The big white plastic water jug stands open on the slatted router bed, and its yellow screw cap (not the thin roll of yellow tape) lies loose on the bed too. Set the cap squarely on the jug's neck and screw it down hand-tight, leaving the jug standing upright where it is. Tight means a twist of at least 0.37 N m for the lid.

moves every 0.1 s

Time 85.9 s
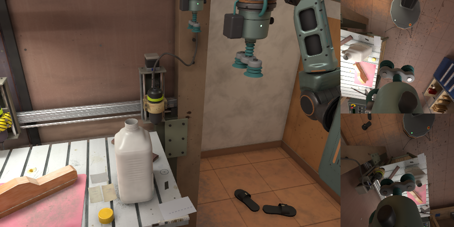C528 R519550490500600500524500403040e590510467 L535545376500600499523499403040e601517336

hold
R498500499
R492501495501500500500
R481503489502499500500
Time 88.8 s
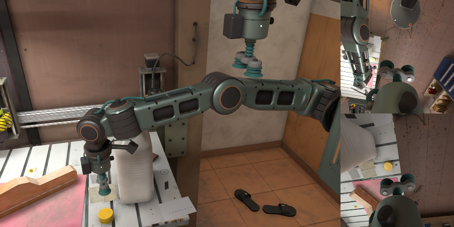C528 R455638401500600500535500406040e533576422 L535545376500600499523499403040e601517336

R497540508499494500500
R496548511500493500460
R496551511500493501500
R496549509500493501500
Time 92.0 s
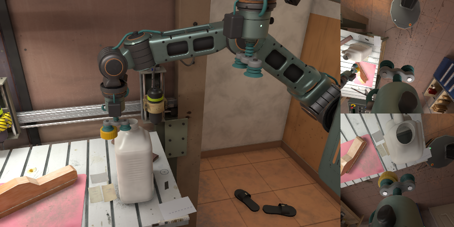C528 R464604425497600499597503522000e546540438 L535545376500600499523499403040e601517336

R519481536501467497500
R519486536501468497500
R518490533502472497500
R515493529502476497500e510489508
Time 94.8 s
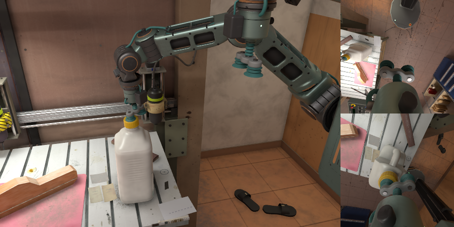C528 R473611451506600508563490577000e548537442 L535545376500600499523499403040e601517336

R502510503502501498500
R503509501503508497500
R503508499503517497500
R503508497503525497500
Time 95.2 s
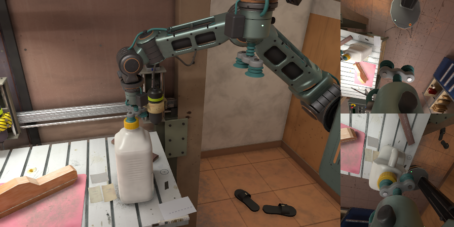C528 R474612452505600506572492569000e549536443 L536545376500600499523499403040e601517336

R504508496503530496500
R503508495503534496500
R503508494502537496500
R502508493501538496500
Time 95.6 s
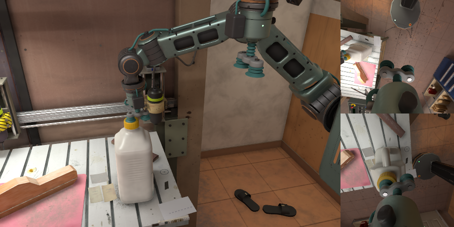C528 R475612449507600503596493527000e550535446 L536545376500600499523499403040e601517336

R501508493501538495500
R500507493501538495500
R499507493500538496500
R498507493499538496500
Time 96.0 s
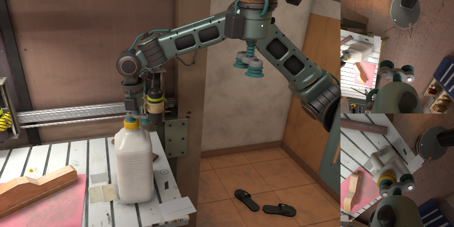C528 R475612446507600499596493472000e550534449 L535545376500600499523499403040e601517336

R497507493499538496500
R496507494499537496500
R495507494498537496500
R494507495498538497500
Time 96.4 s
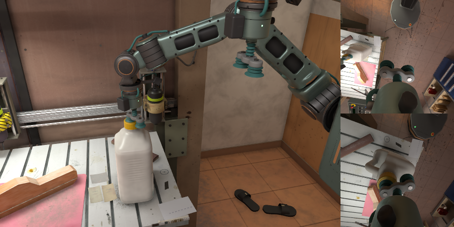C528 R473613443505600495567493426000e549536452 L535545376500600499523499403040e601517336

R493507496497538497500
R492506497497538498500
R492506498497538498500
R491506499497538499500
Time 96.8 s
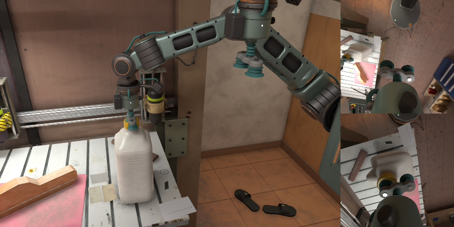C528 R470613442501600494517493402000e547538454 L535545376500600499523499403040e601517336

R491506500497538499500
R491506501497538500500
R491506502497538500500
R491507503497538501500
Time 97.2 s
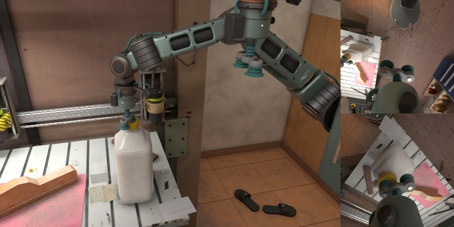C528 R467613443497600494462494408000e545541456 L535545376500600499523499403040e601517336

R491507503497538501500
R491509504497538501500
R491511505498538502500
R491514506498538502500
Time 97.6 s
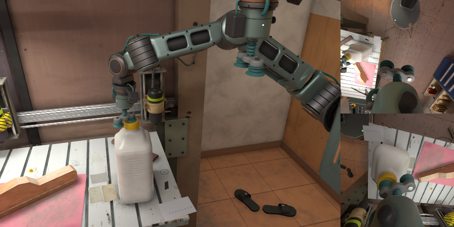C528 R465613445494600497419493442000e542544456 L536545376500600499523499403040e601517336

R491516507499538503500
R492518507499537503500
R492519507499537503500
R493520507500534503500
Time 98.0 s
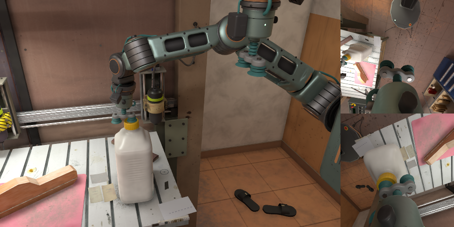C528 R464614448492600500401492493000e540548457 L537545376500600499523499403040e601517336

R493520506501529503500
R494519504501524502500
R494519504501520502500
R494518503502519502500
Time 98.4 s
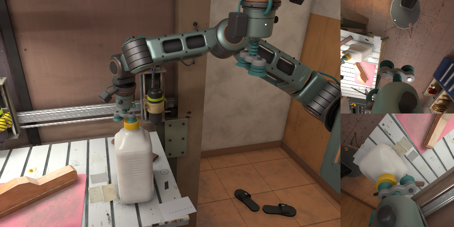C528 R464615450492600503404492528000e539550457 L537545376500600499523499403040e601517336

R494518503502519503500
R495517503502519503500
R495517503502519502500
R495517503502520501500
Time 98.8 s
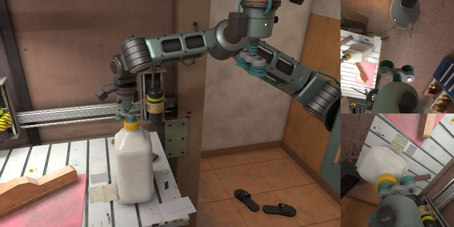C528 R465615451493600505414491551000e538551457 L537545376500600499523499403040e601517336

R495517502503520502500
R496517502503520502500
R496517502503518501500
R496517502504512501500e503499513
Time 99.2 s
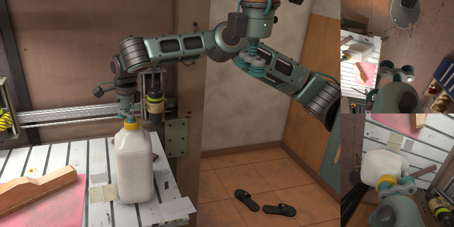C528 R465615452494600506430492571000e537553457 L536545376500600499523499403040e601517336

Re503498515 Le500500500
Re502502511 Le499504499
Re502505508 Le501507500
hold
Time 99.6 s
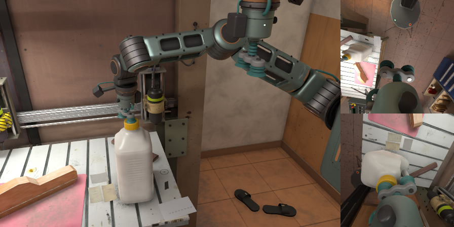C528 R465615452494600507432491573000e538551458 L536545376500600499523499403040e601515336

hold
R496513500499503501530
R498508500498503500500
R500503500499502498500e502496499
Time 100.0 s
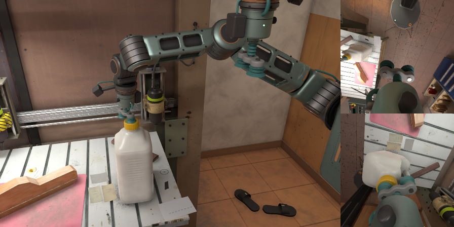C528 R465615452495600503433494574000e538551459 L536545376500600499523499403040e601515336

R501497500499501497500e501495493
R502493499499501498500e501496493
R502490500499501499500e501494493
R502485500e503491492
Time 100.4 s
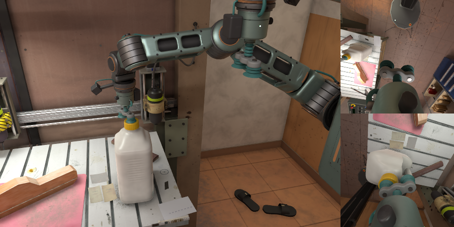C528 R466613452500600500433500575040e538550456 L535545376500600499523499403040e601515336

R504482500e505489495
R509472499e509482495
R516465499e516474499
R531462499e529461513
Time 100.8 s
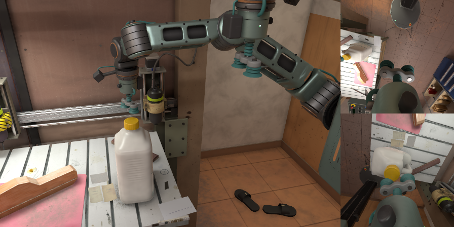C528 R470602452500600501434499575040e543542455 L535545376501600499523499403040e601515336

R545464500500500499500e539455525
R548471501e540461527
R542479501
R530487500
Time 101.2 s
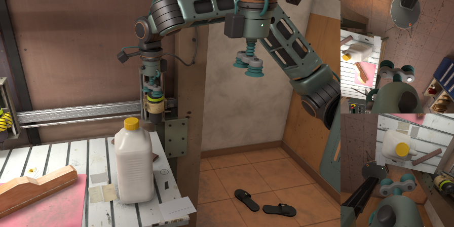C528 R488589452500600501434499575040e559526466 L536545376500600499523499403040e601515336

R519492500
R509496500
hold
hold
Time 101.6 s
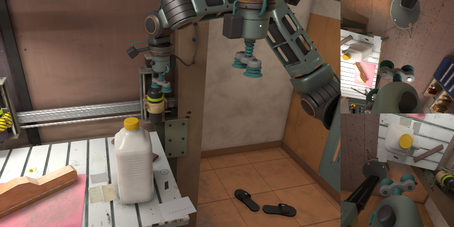C528 R493586452500600501434500575040e563523469 L535545376500600499523499403040e601515336

hold
hold
hold
hold
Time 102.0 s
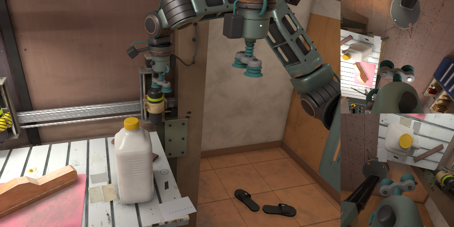C528 R493586452500600501434500575040e563523469 L535545376500600499523499403040e601515336

hold
hold
hold
hold
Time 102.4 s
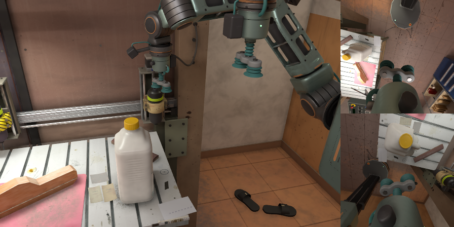C528 R493586452500600501434500575040e563523469 L535545376500600499523499403040e601515336

done
